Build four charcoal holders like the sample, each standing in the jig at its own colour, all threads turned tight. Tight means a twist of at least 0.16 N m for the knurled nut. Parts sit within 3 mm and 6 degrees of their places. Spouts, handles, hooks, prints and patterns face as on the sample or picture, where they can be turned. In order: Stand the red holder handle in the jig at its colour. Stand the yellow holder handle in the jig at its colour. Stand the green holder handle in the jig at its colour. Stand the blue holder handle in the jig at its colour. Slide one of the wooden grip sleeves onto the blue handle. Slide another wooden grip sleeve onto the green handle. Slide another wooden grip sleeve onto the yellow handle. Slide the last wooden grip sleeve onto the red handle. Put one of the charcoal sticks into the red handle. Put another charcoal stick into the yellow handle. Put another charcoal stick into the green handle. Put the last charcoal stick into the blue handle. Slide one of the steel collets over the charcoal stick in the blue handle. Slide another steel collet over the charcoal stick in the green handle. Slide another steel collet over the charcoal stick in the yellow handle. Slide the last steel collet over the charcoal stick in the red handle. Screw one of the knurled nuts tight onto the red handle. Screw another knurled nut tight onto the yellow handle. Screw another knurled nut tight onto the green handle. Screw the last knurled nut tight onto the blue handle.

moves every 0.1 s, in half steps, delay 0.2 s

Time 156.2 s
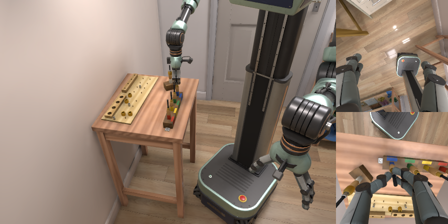C541 R498685523500600494493494400001t500491646i512509647m488509647e530587587 L563650341500600500427500568126t500575645i512426647m488426647e614609400

R501498496i500508500
R503496497t500495500
R503486500
R501472501
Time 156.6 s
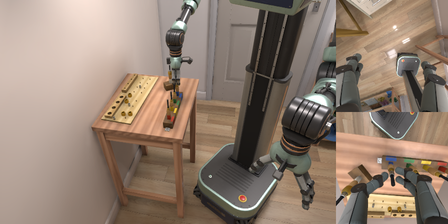C541 R498685522500600494493494400017t500482646i512516647m488516647e530588586 L563650341500600500427500568126t500575645i512426647m488426647e614609400

R500452503
R497442503
R477460500
R452488500
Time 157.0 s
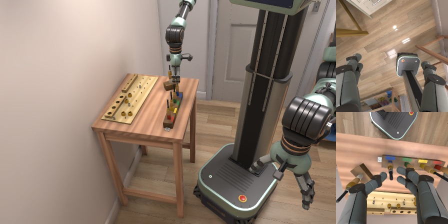C541 R498679522499600494493494400021t500480646i512518647m488518647e524582589 L564650341500600500427500568126t500575645i512426647m488426647e614609400

R428512506
R411524512
R405534520
R405538529
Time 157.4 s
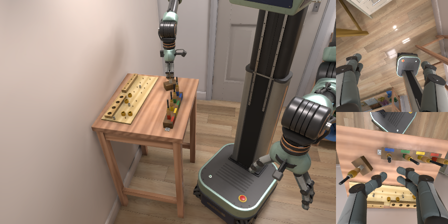C541 R488676522500600494493494400021t500480646i512518647m488518647e509574589 L563650341500600500427500568126t500575645i512426647m488426647e614609400

R413540537
R419542546
R423544556
R430544560
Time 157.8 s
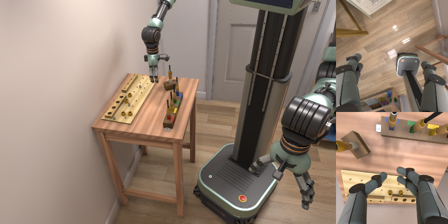C541 R467684528500600494493494400021t500480646i512518647m488518647e505579584 L563650341500600500427500568126t500575645i512426647m488426647e614609400

R439546566
R444546569
R456542563
R467538555
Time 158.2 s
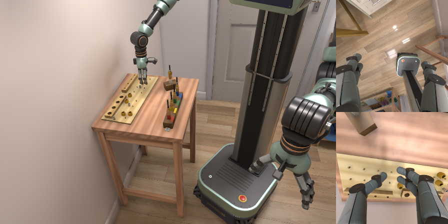C541 R451694541500600494493494400021t500480646i512518647m488518647e504587578 L563650341500600500427500568126t500575645i512426647m488426647e614609400

R481530538
R491518520
R498508510
hold
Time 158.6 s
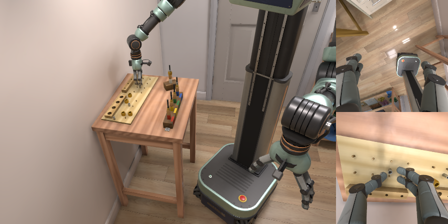C541 R443703552500600494493494400021t500480646i512518647m488518647e502593571 L563650341500600500427500568126t500575645i512426647m488426647e614609400

hold
hold
R501510501t500502499i500498499m500498499
R501522501
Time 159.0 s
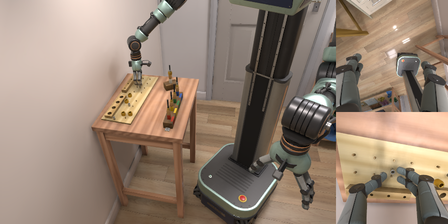C541 R443704553500600494493494400021t500480646i512518647m488518647e502594570 L563650341500600500427500568126t500575645i512426647m488426647e614609400

R503522500i500499500m500499500
R503516500t500501500
hold
R503500503
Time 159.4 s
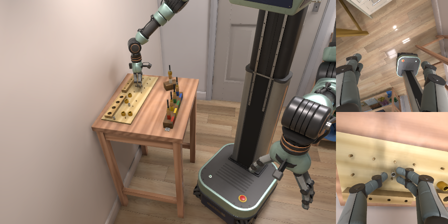C541 R443708553500600494493494400018t500482645i512517646m488517646e502597566 L563650341500600500427500568126t500575645i512426647m488426647e614609400

Ri500499500m500499500
hold
Ri500499500m500499500
hold
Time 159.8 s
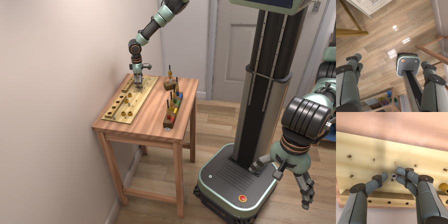C541 R443709554500600494493494400017t500483645i512517646m488517646e502598565 L563650341500600500427500568126t500575645i512426647m488426647e614609400

R501498499
Rt500501500
R501496499
hold
Ri500499500m500499500
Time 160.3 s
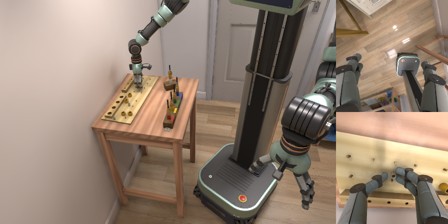C541 R443710553500600494493494400016t500483645i512516646m488516646e502598565 L563650341500600500427500568126t500575645i512426647m488426647e614609400

hold
Rt500504500i500496500m500495500
Ri500496500
Ri500496500m500495500
Rt500504501i500495500m500495500
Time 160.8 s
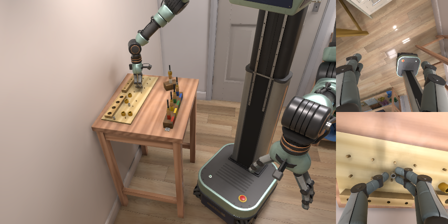C541 R443709553500600494493494400011t500485645i512514646m488513647e502598565 L563650341500600500427500568126t500575645i512426647m488426647e614609400

Rm500495500
Rt500504500i500495500m500495500
Rt500501500i500495500m500495500
Rt500502499i500499499m500499499
